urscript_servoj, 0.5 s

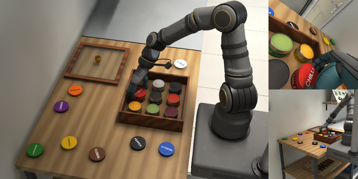R joints 68 26 39 116 30 45 -108, 416 -102 880, 0 0 -100, 58 82 0, 51, tips 13 6 105, 18 69 105, 3 69 105. Torso joints 517. Base. Camera 233 846 1887, 14 -68 -72, -98 -20 -1
servoj([1.1835, 0.4508, 0.6872, 2.0221, 0.5254, 0.7890, -1.8901])
rq_move(94)
set_thumb([0.013, 0.006, 0.105])
set_index([0.018, 0.069, 0.105])
set_middle([0.003, 0.069, 0.105])
set_torso([0.517])
set_base([0.000, 0.000, 0.0000])

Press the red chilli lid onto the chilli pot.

servoj([1.1715, 0.4913, 0.6762, 2.0231, 0.5154, 0.7535, -1.9029])
rq_move(145)
set_thumb([0.017, 0.050, 0.091])
set_index([0.017, 0.042, 0.099])
set_middle([0.004, 0.051, 0.101])
set_base([0.000, 0.000, 0.0003])
